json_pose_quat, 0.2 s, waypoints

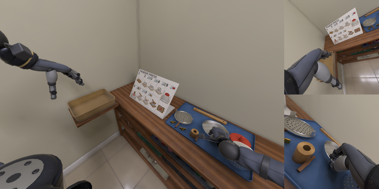R 618 -219 876, 32 -3 -95, 94 -10 33, 0, tips 16 40 124, 21 55 126, 4 51 124, -13 49 122, -28 52 110. L 311 461 1234, 0 0 -100, -100 0 0, 96, tips 15 12 123, 21 -106 124, 4 -106 125, -13 -107 122, -28 -104 102. Base. Head 25 35. Camera 130 37 1446, 74 34 -58, 42 -91 0
{"right": {"position": [0.618, -0.219, 0.876], "rotation": [0.120, 0.734, 0.658, 0.113], "gripper": 0.000, "thumb": [0.016, 0.040, 0.124], "index": [0.021, 0.055, 0.126], "middle": [0.004, 0.051, 0.124], "ring": [-0.013, 0.049, 0.122], "little": [-0.028, 0.052, 0.110]}, "left": {"position": [0.311, 0.461, 1.234], "rotation": [0.000, -0.707, 0.707, 0.000], "gripper": 0.096, "thumb": [0.015, 0.012, 0.123], "index": [0.021, -0.106, 0.124], "middle": [0.004, -0.106, 0.125], "ring": [-0.013, -0.107, 0.122], "little": [-0.028, -0.104, 0.102]}, "base": [0.000, 0.000, 0.000], "head": [0.430, 0.616]}

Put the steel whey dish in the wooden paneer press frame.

{"right": {"position": [0.618, -0.219, 0.877], "thumb": [0.019, 0.070, 0.109], "index": [0.019, 0.035, 0.117], "middle": [0.004, 0.047, 0.121], "ring": [-0.012, 0.046, 0.121], "little": [-0.027, 0.050, 0.109]}}
